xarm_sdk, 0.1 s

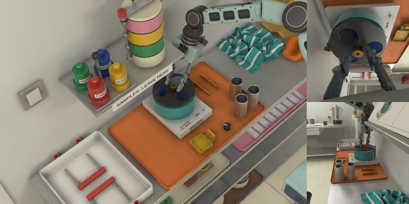R 650 99 167, 3 40 -91, -98 -19 -11, 40. Base. Camera -203 831 1474, 50 -37 -78, -66 -75 -7
arm.set_servo_cartesian([650.3, 99.0, 167.3, -173.0, 22.9, -76.4])
arm.set_gripper_position(247)
base.move(0.0, 0.0, 0.0)

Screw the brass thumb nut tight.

arm.set_servo_cartesian([652.5, 100.8, 166.3, -172.7, 21.6, -52.3])
base.move(-0.1, 0.1, 0.0)
